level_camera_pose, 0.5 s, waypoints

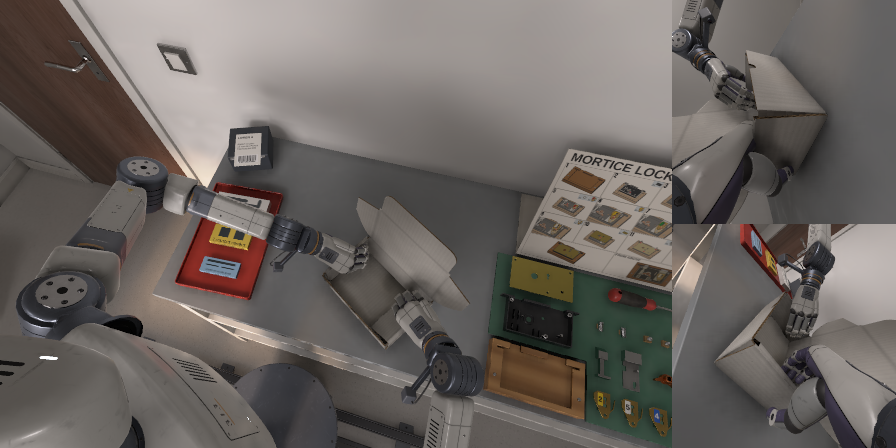R 147 895 186, 19 92 35, -65 -15 74, 52, tips 15 14 124, 21 82 125, 4 80 126, -13 80 122, -28 83 109. L 15 919 355, 51 73 46, -67 0 74, 4, tips 15 -40 122, 20 -58 124, 4 -59 125, -12 -59 121, -27 -59 109. Base. Camera 946, -3 90 44, 100 4 0
R537724296519592535435485574052t500500500i500500500m500500500r500500500l500500500 L504730339551573546433500574004t500500500i500500500m500500500r500500500l500500500 B500500500

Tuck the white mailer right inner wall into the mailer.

R540730297540585535434500575037t500511499i500493500m500496499r500493500l500493500 L504731339552571546433501574000t504473486i500513494m500507496r500504499l500502500 B500499500
